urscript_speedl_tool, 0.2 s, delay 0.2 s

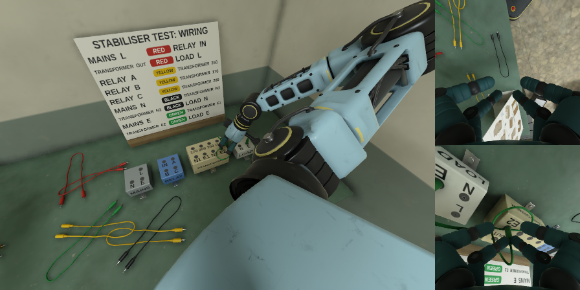R 36 516 424, -33 94 7, -45 -9 -89, 33, tips 19 -24 109, 19 24 109, -19 12 129, -19 -4 126. L -523 287 -134, 0 100 0, 17 0 -99, 32, tips 19 24 109, 19 -24 109, -19 -17 131, -19 16 131. Base. Head -57 50. Camera 618, 0 77 64, 100 0 0

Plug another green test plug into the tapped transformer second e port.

speedl(in_tool([-0.004, 0.008, 0.001, 0.00, 0.00, 0.00]), a=5) # right
rq_move(181) # right
set_thumb([0.000, 0.000, 0.000]) # right
set_index([0.000, 0.000, 0.000]) # right
set_middle([0.000, 0.000, 0.000]) # right
set_ring([0.000, 0.000, 0.000]) # right
speedl(in_tool([0.000, 0.000, 0.000, 0.00, 0.00, 0.00]), a=5) # left
rq_move(182) # left
set_thumb([0.000, 0.000, 0.000]) # left
set_index([0.000, 0.000, 0.000]) # left
set_middle([0.000, 0.000, 0.000]) # left
set_ring([0.000, 0.000, 0.000]) # left
set_base([0.000, 0.000, 0.00])
set_head([0.00, 0.00])
